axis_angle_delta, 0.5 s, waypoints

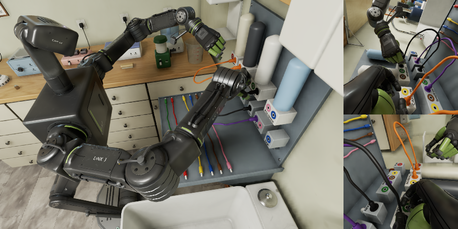R 651 -59 225, 70 0 -72, 0 100 0, 4, tips 17 33 106, 18 61 107, 6 44 72, -10 41 62, -22 39 56. L 606 131 270, 64 -14 -76, -3 98 -20, 6, tips 17 -32 106, 18 -62 108, 6 -44 74, -10 -40 66, -21 -39 59. Base. Camera 363 -544 676, 2 70 -72, 99 -12 -9

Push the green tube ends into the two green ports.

right position: -6.3 -1.0 1.7; rotation: -0.04 0.21 -0.98 3.7; gripper: 0.7; thumb: 0.0 -0.2 0.0; index: 0.0 0.1 0.1; middle: 0.0 0.0 0.2; ring: 0.0 0.0 0.3; little: 0.0 0.0 0.2
left position: -8.8 1.3 -0.5; rotation: 0.12 0.24 0.96 12.5; gripper: 0.7; thumb: 0.0 0.0 0.0; index: 0.0 0.0 0.0; middle: 0.0 0.0 0.0; ring: 0.0 0.0 -0.1; little: 0.1 0.0 0.0
base: 0.0 0.0 0.0
